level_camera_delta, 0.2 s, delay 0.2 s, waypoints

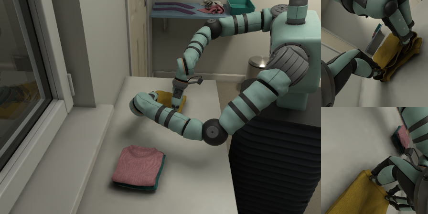R 68 704 968, -11 94 31, -31 27 -91, 0, tips 12 37 102, 16 43 105, 4 45 104. L -28 703 1001, -3 89 45, -31 42 -85, 0, tips 12 -31 105, 18 -42 105, 2 -39 105. Base. Camera 1542, 1 58 82, 100 -1 0

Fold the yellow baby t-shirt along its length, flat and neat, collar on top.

R496495489511500497500t503512495i500490495m500496498 L496495490508500497500t503477490i499515493m502506497 B500500500
